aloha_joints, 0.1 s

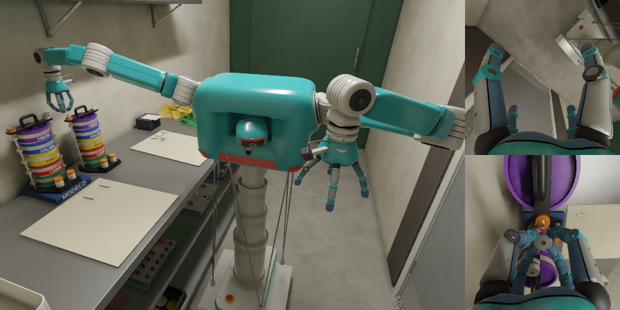R joints 111 77 110 51 -127 -86 -145, 135 -822 321, 0 0 -100, 72 69 0, 21, tips 0 -15 123, 17 0 123, 0 19 123, -17 0 122. L joints 79 69 -48 110 -76 108 -28, 408 278 340, 0 0 -100, 0 -100 0, 126, tips 0 73 123, 73 0 123, 0 -73 123, -73 0 123. Torso joints 479. Base. Camera 959 226 696, -83 -28 -47, -32 95 0
[1.386, 1.203, -0.845, 1.927, -1.318, 1.886, -0.490, 1.00, 0.000, 0.073, 0.123, 0.073, 0.000, 0.123, 0.000, -0.073, 0.123, -0.073, 0.000, 0.123, 1.933, 1.351, 1.923, 0.890, -2.214, -1.498, -2.539, 0.17, 0.000, -0.015, 0.123, 0.017, 0.000, 0.123, 0.000, 0.019, 0.123, -0.017, 0.000, 0.122, 0.479, 0.000, 0.000, 0.000]

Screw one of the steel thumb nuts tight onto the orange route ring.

[1.386, 1.202, -0.845, 1.928, -1.318, 1.886, -0.490, 1.00, 0.000, 0.073, 0.123, 0.073, 0.000, 0.123, 0.000, -0.073, 0.123, -0.073, 0.000, 0.123, 1.927, 1.356, 1.929, 0.905, -2.212, -1.485, -2.556, 0.05, 0.000, -0.001, 0.115, -0.003, 0.000, 0.112, 0.001, -0.002, 0.111, 0.000, 0.000, 0.113, 0.479, 0.000, 0.000, -0.001]
